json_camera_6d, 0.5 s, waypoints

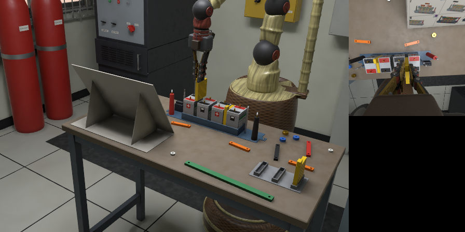R 103 -168 1542, -3 90 42, -82 -27 50, 12. Base. Camera 713, 2 -91 -42
{"arm": {"position": [0.103, -0.168, 1.542], "rotation": [-0.568, 0.332, -0.753, -0.822, -0.267, 0.502], "gripper": 0.012}, "base": [0.000, 0.000, 0.000]}

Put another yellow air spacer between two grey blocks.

{"arm": {"position": [0.103, -0.158, 1.547], "rotation": [-0.562, 0.333, -0.757, -0.827, -0.265, 0.496], "gripper": 0.000}, "base": [0.001, 0.001, 0.000]}
